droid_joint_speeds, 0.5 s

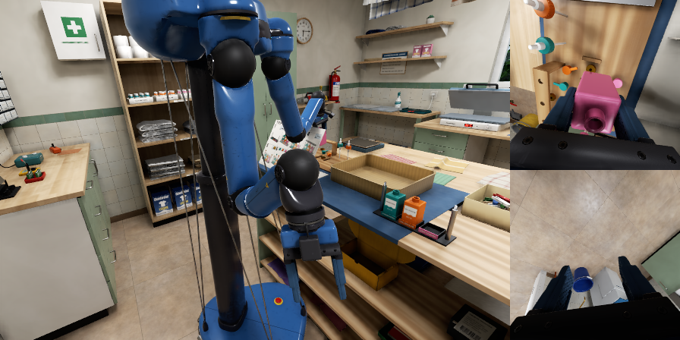R joints 46 -3 134 0 -112 34, 326 -471 181, 22 -23 -95, 96 20 18, 69. L joints 75 24 99 1 -110 64, 221 716 185, 7 21 -97, -65 -73 -21, 55. Torso joints 796. Base. Camera 346 -825 555, -32 87 -36, 95 32 -5

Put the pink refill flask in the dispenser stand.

[0.00, 0.00, 0.00, 0.00, 0.00, 0.00, 0.27, -0.42, -0.30, 0.49, 0.04, -0.13, 0.46, 0.52, 0.000, 0.000, 0.000, 0.000]
